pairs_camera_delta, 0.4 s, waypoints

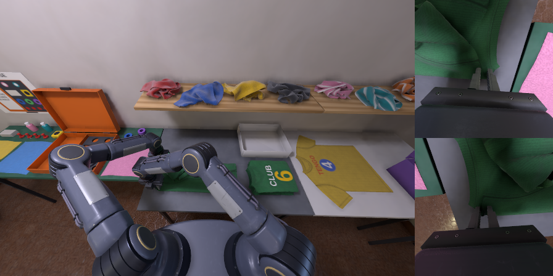R -281 274 771, 0 67 74, 100 4 -3, 15. L -278 161 872, 1 66 75, -100 -3 3, 14. Base. Head 0 48. Camera 772, 0 -67 -74

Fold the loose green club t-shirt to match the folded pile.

R: position x=+4 y=+3 z=+1 rotation rx=-0.1 ry=-0.1 rz=+0.2 grip=-7 | L: position x=+4 y=+2 z=+2 rotation rx=-0.4 ry=-0.1 rz=+0.1 grip=-6 | base forward=+0 left=+0 turn_left=+0.0 | head pan=+0.1 tilt=+0.0
